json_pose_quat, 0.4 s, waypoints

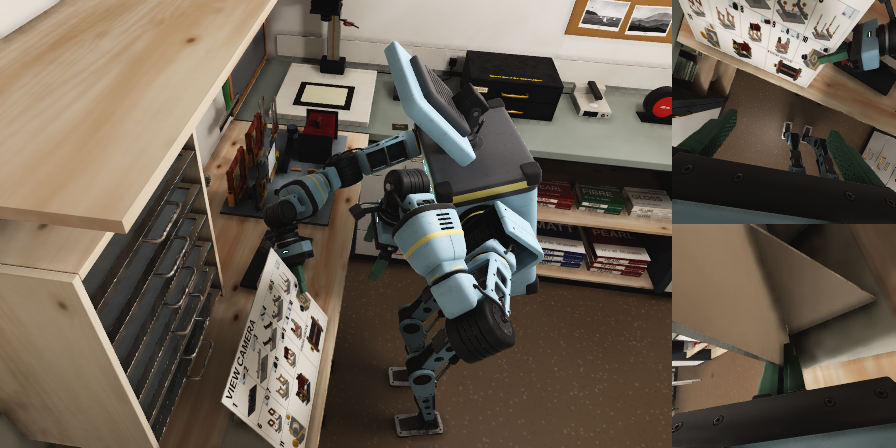R 481 200 132, -27 70 -66, 85 -15 -50, 3. L 317 289 353, 26 0 -97, 0 -100 0, 110. Base. Camera 457 1071 1175, -5 -73 -68, -100 4 3
{"right": {"position": [0.481, 0.200, 0.132], "rotation": [0.399, -0.752, -0.516, -0.097], "gripper": 0.003}, "left": {"position": [0.317, 0.289, 0.353], "rotation": [0.001, 0.991, -0.001, 0.131], "gripper": 0.110}, "base": [0.000, 0.000, 0.000]}

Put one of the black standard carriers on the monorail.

{"right": {"position": [0.473, 0.206, 0.131], "rotation": [0.397, -0.759, -0.506, -0.102], "gripper": 0.004}}
